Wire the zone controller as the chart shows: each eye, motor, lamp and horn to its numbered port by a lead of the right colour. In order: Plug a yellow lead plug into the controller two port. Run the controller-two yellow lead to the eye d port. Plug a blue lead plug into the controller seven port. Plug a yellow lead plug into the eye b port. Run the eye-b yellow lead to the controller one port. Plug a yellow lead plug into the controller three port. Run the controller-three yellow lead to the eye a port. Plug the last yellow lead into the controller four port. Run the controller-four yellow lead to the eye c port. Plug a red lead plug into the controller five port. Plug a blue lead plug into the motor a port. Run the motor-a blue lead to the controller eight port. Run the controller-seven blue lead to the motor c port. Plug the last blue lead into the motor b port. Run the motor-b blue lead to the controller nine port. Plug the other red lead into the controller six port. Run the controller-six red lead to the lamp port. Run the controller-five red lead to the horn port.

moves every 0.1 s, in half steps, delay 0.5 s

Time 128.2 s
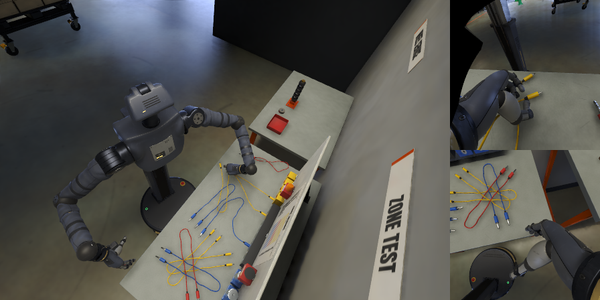C555 R409793294524577559540548422096t515488623i521606624m504606625r487607622l472604602e333760341 L542820433503591541600500494012t517473606i517434607m506457574r490460566l479461559e543749477

L500508500
L500504500
hold
Li500500501
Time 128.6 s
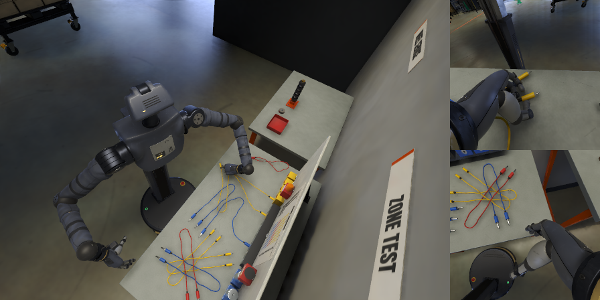C555 R409793294524577559540548422096t515488623i521606624m504606625r487607622l472604602e333760341 L540827436503591541600500494013t517473606i517433607m506457575r490460566l479461559e542751478

Lt500496501i500504501
hold
Lt500496500i501505500
Lt500497500i501505500
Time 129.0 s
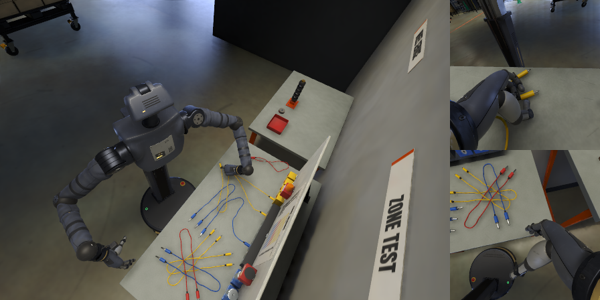C555 R409793294524577559540548422096t515488623i521606624m504606625r487607622l472604602e333760341 L540829436503591541600500494013t517473606i517433607m506457575r490460566l479461559e542752477

Li501505500
Li500505500
Lt499498500i500505500
Lt499497500i500505500
Lt499498499i500501499m500500499
